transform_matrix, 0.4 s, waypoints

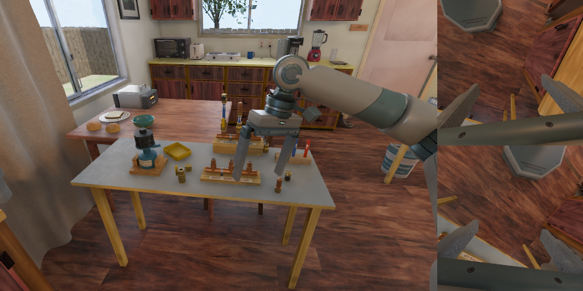R 530 -300 259, -1 19 -98, -5 98 19, 128. L 547 287 342, 0 0 -100, 0 100 0, 128. Base. Head -22 30. Camera 143 -30 608, 80 -32 -50, -37 -93 0
right matrix: -0.999 -0.049 -0.012 0.530 -0.050 0.980 0.194 -0.300 0.002 0.195 -0.981 0.259; gripper: 0.128
left matrix: -1.000 0.000 -0.002 0.547 0.000 1.000 -0.001 0.287 0.002 -0.001 -1.000 0.342; gripper: 0.128
base: 0.000 0.000 0.000
head: -0.376 0.520

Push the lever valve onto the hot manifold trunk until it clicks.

right matrix: -1.000 0.000 0.000 0.549 0.000 1.000 0.001 -0.291 0.000 0.001 -1.000 0.286
left matrix: -1.000 0.000 -0.002 0.547 0.000 1.000 0.000 0.287 0.002 0.000 -1.000 0.342
